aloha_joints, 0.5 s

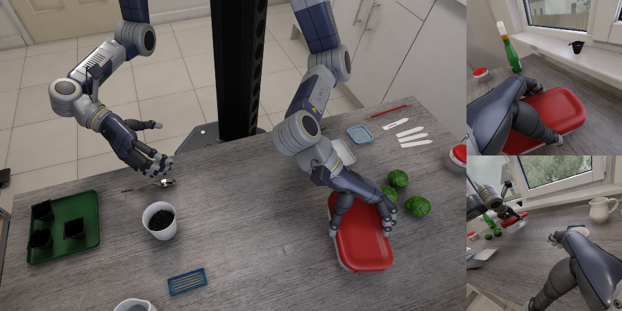R joints -14 25 4 67 66 -83 -22, 441 82 113, -56 62 -56, 69 72 11, 96, tips 15 -20 119, 21 114 120, 4 114 121, -12 115 117, -28 112 96. L joints -101 -31 106 88 -24 -87 118, 434 545 93, 40 34 -85, 42 -89 -16, 89, tips 17 5 125, 21 -95 126, 3 -103 125, -13 -102 121, -28 -106 101. Torso joints 585. Camera 756 433 649, -53 -28 -80, -46 89 -1
[-1.767, -0.536, 1.852, 1.538, -0.417, -1.524, 2.058, 0.93, 0.017, 0.005, 0.125, 0.021, -0.095, 0.126, 0.003, -0.103, 0.125, -0.013, -0.102, 0.121, -0.028, -0.106, 0.101, -0.237, 0.442, 0.075, 1.162, 1.144, -1.455, -0.392, 1.00, 0.015, -0.020, 0.119, 0.021, 0.114, 0.120, 0.004, 0.114, 0.121, -0.012, 0.115, 0.117, -0.028, 0.112, 0.096, 0.585]

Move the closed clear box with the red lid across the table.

[-1.821, -0.579, 1.844, 1.399, -0.388, -1.506, 2.186, 0.77, 0.016, -0.015, 0.128, 0.020, -0.085, 0.127, 0.004, -0.094, 0.126, -0.013, -0.098, 0.122, -0.029, -0.106, 0.101, -0.237, 0.442, 0.075, 1.160, 1.144, -1.455, -0.392, 1.00, 0.015, -0.020, 0.119, 0.021, 0.114, 0.120, 0.004, 0.114, 0.121, -0.013, 0.115, 0.117, -0.029, 0.112, 0.096, 0.585]
